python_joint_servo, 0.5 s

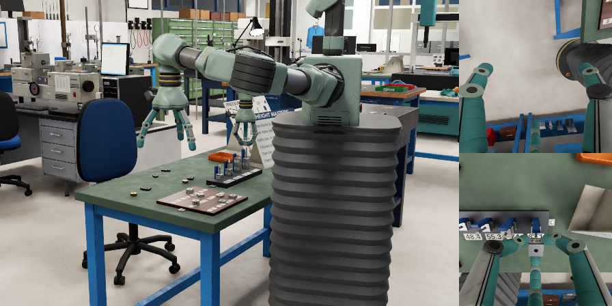R joints 101 78 -118 103 -117 87 -41, 400 -488 131, 0 0 -100, -76 -64 0, 25, tips 0 -19 146, 18 10 147, -18 10 147. L joints 115 71 -103 106 -121 120 -96, 424 418 304, 0 0 -100, 0 -100 0, 142, tips 0 82 147, 71 -41 147, -71 -41 147. Torso joints 431. Base. Camera -39 1744 582, 22 -95 -22, -97 -22 1
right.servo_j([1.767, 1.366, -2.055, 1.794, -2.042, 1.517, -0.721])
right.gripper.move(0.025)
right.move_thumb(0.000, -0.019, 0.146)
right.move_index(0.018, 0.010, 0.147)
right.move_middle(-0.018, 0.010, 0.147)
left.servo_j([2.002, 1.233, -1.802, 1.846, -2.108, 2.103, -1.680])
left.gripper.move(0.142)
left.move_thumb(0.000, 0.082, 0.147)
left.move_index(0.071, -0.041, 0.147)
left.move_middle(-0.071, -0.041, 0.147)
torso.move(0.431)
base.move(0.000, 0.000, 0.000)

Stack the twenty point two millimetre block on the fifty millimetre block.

right.servo_j([1.734, 1.360, -2.059, 1.790, -2.038, 1.474, -0.716])
right.gripper.move(0.010)
right.move_thumb(0.000, -0.012, 0.143)
right.move_index(0.009, 0.005, 0.142)
right.move_middle(-0.009, 0.005, 0.143)
